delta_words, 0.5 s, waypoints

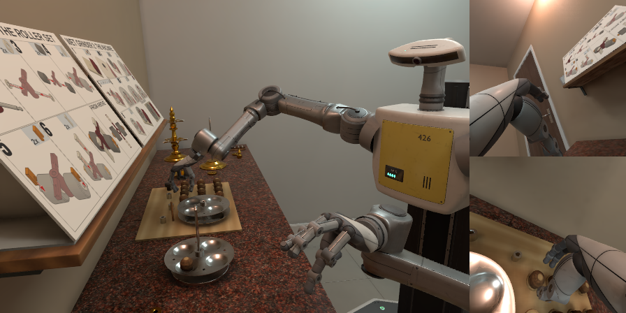R -237 489 1281, 0 100 0, -97 0 26, 48, tips 13 19 134, 26 82 136, 7 83 135, -11 43 71. L 90 321 465, -76 46 -45, 27 87 42, 104, tips 9 10 133, 25 -111 135, 7 -113 136, -11 -44 71. Base. Camera 558, -1 27 96, 100 5 0

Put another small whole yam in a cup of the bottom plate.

R right 1 down 31 near 2 tipaway 0 close 18t502508500i500488500m500491500r500500500 L right 0t500500500i501498499m500500500r500500500 B500500500
